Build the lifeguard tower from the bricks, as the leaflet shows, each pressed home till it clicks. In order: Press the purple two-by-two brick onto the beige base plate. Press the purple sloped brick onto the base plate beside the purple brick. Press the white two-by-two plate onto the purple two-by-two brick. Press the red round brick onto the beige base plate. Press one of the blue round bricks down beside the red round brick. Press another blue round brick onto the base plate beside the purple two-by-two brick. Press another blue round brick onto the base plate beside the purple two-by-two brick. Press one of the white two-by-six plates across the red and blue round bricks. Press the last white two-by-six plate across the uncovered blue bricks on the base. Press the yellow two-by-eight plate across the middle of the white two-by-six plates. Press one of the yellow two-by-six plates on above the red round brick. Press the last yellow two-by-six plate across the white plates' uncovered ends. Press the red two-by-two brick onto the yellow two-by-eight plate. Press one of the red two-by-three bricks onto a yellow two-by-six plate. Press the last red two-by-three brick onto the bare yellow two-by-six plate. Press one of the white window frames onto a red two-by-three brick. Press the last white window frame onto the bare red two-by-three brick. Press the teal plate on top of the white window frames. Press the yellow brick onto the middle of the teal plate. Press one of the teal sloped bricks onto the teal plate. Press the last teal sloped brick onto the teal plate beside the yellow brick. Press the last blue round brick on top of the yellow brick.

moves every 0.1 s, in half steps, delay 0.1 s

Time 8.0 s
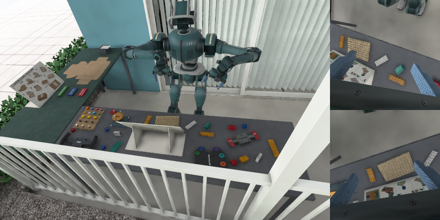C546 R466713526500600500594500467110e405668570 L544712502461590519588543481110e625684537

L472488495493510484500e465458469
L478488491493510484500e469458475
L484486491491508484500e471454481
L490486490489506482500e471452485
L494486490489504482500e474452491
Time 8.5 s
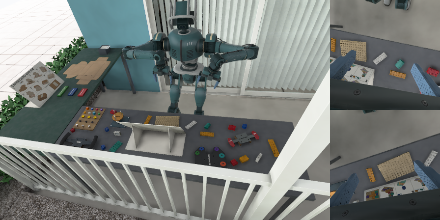C546 R466713526500600500594500467110e405669570 L538709500477596514592526470110e616673529

L496486490491502484500e476456493
L500486490491500484500e480458497
L502484490491500486500e482462499
L504486490492500488500e482464501
L506488490492500488500e486468503
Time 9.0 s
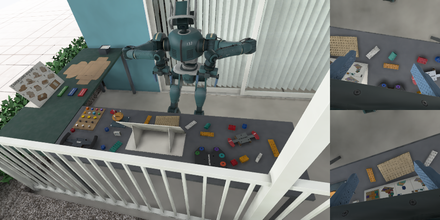C546 R466713526500600500594500467110e405669570 L538705498492600505594509467110e610661528

L506488492492498490500e490474504
L504490494494498492500e492480504
L502492494e494486502
L502496496498500498500e496492502
hold
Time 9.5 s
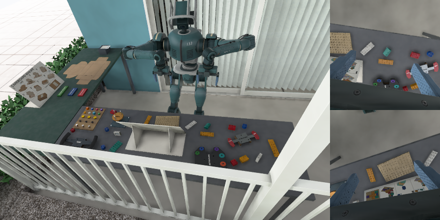C546 R466713526500600500594500467110e405669570 L540702496499600501595501468110e608655529

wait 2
L500500500
hold
B500499502
B501497508
B502493516
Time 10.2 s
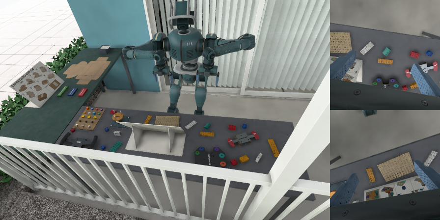C546 R466713526500600500594500467110e405669570 L540702496500600500595500469110e608655529

B503489524
B503485532
B504482539
B505479547
B507476554
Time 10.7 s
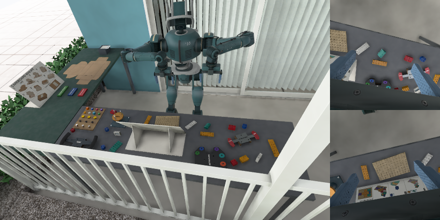C546 R469713521500600500598500480110e403669556 L547702501500600500598500481110e610655543

B508473560
B508471565
B509469570
B509467575
B510465579
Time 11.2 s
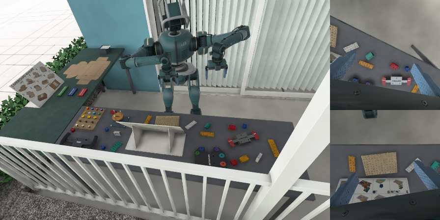C546 R478713512500600500600500504110e406669530 L559702512499600500600501506110e609655568

B511464580
B511463583
B511463585
B512462586
B512462585
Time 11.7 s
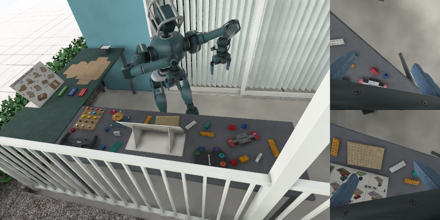C546 R490713506500600500595500531110e414669506 L567702527500600500594501533110e602655592

B511462585
B510464582
B510465580
B510466578
B510468573
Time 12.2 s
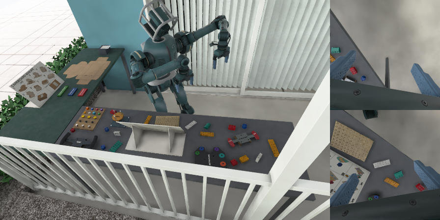C546 R505713503500600500581500559110e432669480 L572702546500600500580501560110e585655619

B509470567
B508472562
B507475556
B506478550
B505481544
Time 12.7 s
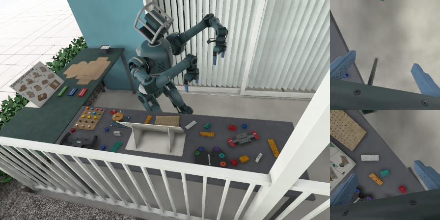C546 R516713503500600500565500576110e452669463 L572702561500600500564500577110e567655635

B504484537
B503487529
B502490521
B501494512
hold
